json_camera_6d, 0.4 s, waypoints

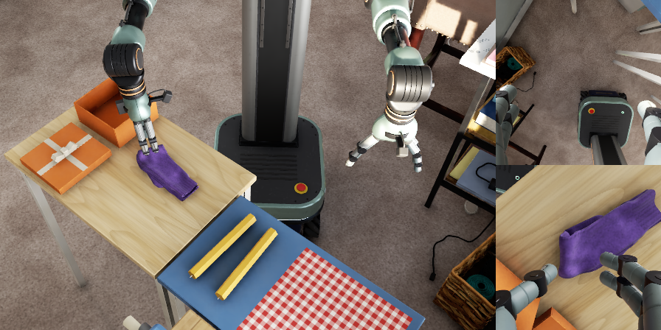R -245 -60 1340, 10 71 69, 28 65 -71, 46, tips 0 -32 145, 12 31 147, -12 31 147. L 304 -8 1215, -1 63 78, -100 -3 1, 126, tips 0 75 145, 12 -74 147, -12 -74 147. Base. Camera 1078, 1 -63 -78
{"right": {"position": [-0.245, -0.060, 1.340], "rotation": [0.954, -0.266, 0.139, 0.284, 0.647, -0.707], "gripper": 0.046, "thumb": [0.000, -0.032, 0.145], "index": [0.012, 0.031, 0.147], "middle": [-0.012, 0.031, 0.147]}, "left": {"position": [0.304, -0.008, 1.215], "rotation": [-0.031, 0.777, -0.629, -0.999, -0.029, 0.014], "gripper": 0.126, "thumb": [0.000, 0.075, 0.145], "index": [0.012, -0.074, 0.147], "middle": [-0.012, -0.074, 0.147]}, "base": [0.000, 0.000, 0.000]}

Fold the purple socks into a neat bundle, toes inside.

{"right": {"position": [-0.203, -0.053, 1.284], "rotation": [0.720, -0.535, 0.442, 0.694, 0.564, -0.448], "gripper": 0.046, "thumb": [0.000, -0.032, 0.145], "index": [0.012, 0.031, 0.147], "middle": [-0.012, 0.031, 0.147]}, "left": {"position": [0.304, -0.008, 1.215], "rotation": [-0.031, 0.776, -0.629, -0.999, -0.029, 0.014], "gripper": 0.126, "thumb": [0.000, 0.075, 0.145], "index": [0.012, -0.074, 0.147], "middle": [-0.012, -0.074, 0.147]}, "base": [0.000, 0.000, 0.000]}
